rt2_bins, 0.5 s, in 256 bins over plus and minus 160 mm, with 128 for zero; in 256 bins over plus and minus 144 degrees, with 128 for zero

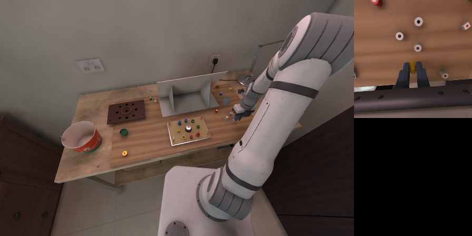R 483 -173 906, 0 0 -100, 31 -95 1, 13. Base. Head 5 54. Camera -3 156 1543, 59 5 -81, 8 -100 0

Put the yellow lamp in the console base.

0 97 210 146 128 128 128 255 128 128 128 128 128
